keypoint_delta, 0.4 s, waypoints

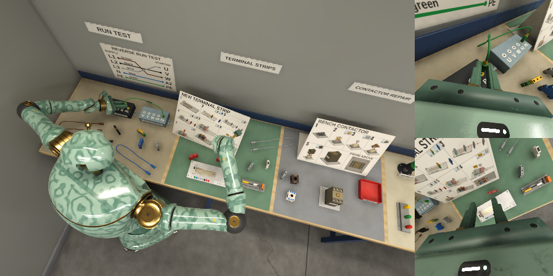R 122 1101 459, 10 93 37, 83 13 -55, 34. L -462 1316 819, 78 51 37, 43 0 -90, 12. Base. Camera 1415, 3 91 42, 100 -4 0

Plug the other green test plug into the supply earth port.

R500500500 L500516500495501510505501488 B500500500
